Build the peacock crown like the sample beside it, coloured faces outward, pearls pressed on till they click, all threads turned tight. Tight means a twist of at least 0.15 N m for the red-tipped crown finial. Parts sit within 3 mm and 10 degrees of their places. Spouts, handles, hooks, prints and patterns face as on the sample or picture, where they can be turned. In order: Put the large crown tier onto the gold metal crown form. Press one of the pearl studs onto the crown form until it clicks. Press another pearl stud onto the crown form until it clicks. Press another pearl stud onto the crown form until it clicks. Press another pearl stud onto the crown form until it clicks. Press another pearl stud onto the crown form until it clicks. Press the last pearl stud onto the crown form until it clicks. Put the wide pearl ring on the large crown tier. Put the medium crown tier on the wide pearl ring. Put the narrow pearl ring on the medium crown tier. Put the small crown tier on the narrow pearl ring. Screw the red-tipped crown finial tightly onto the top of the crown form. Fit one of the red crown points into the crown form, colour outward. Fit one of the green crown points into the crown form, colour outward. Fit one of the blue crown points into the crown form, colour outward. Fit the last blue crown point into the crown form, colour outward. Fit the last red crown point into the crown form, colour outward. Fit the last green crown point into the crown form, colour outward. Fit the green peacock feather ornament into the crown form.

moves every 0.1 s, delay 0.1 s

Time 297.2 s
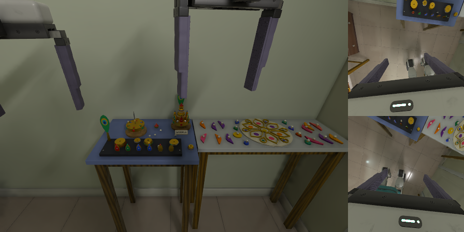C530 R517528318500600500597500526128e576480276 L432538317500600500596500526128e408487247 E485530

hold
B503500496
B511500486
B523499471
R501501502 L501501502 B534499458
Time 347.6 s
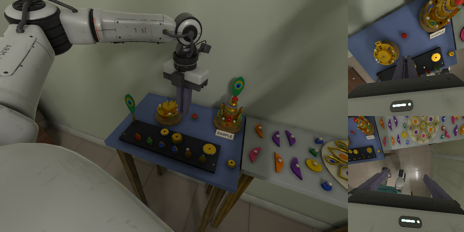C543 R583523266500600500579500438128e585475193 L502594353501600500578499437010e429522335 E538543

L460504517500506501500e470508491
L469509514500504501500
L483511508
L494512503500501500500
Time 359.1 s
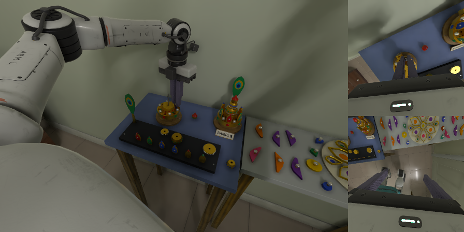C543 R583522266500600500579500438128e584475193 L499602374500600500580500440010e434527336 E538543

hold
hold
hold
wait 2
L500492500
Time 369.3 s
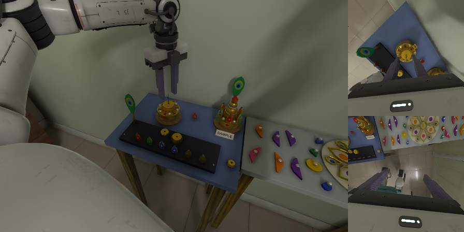C543 R583523266500600500579500438128e585475193 L491584367500600501577499564045e424519332 E538543

L509513464499483500500
L509522462500482500500e499501500
L509526461500482500500e501499500
L510525462499483500500e503503502
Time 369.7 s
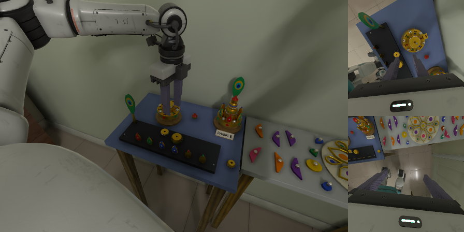C543 R583523266500600500579500438128e585475193 L495591350500600501558500581047e423519332 E538543

L508524466499484500500e505505503
L507522472499487500500e506503503
L504517483499492499500e506503502
L502512493500496499500
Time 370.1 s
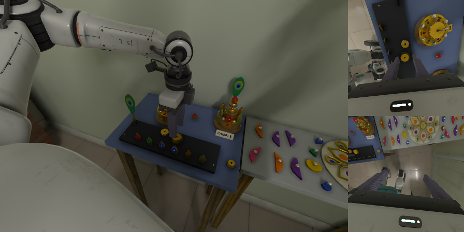C543 R583523266500600500579500438128e585475193 L499601337499600500539500592047e425520333 E538543

L500507498
hold
hold
hold
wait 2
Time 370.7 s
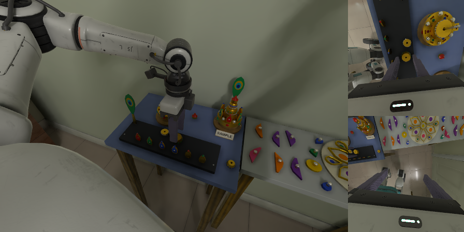C543 R583523266500600500579500438128e585475193 L499604336500600500537500593047e425521333 E538543

hold
L500504501
L500509501
L500512500
L500512500
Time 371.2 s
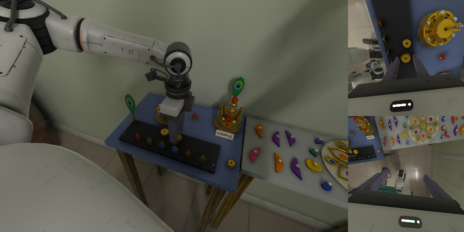C543 R583523266500600500579500438128e585475193 L499606336500600500537500593047e426521333 E538543

L500509500
L500505500
hold
hold
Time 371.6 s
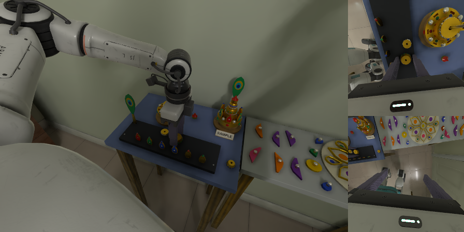C543 R583523266500600500579500438128e585475193 L499610336500600500537500593047e426523334 E538543

L500500500500500500487
hold
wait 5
L501500500500500500495
hold
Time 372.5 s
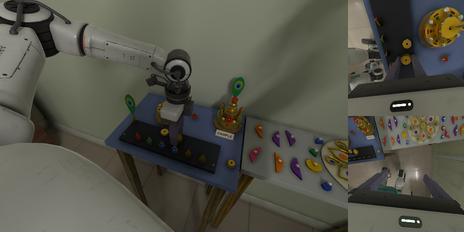C543 R583523266500600500579500438128e585475193 L499610336500600500537500593038e426523334 E538543

L500500500
hold
L500499500
L500493500
L500485500
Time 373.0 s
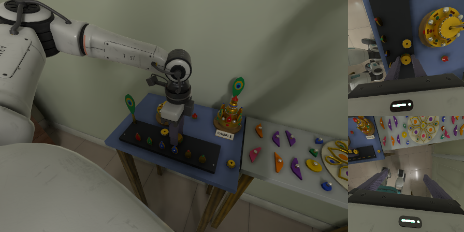C543 R583523266500600500579500438128e585475193 L499609336500600500537500593038e426523334 E538543

L499474502
L498465507500498500500
L495464519499493501500e495488495
L493469531499489501500e496490496
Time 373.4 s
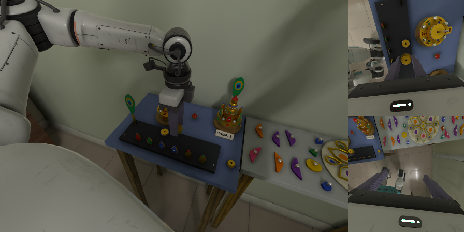C543 R583523266500600500579500438128e585475193 L498597338500600500535500594038e424520333 E538543

L492473536500487500500e497493497
L491475538501486500500
L490476539501486500500
L491478538501487501500
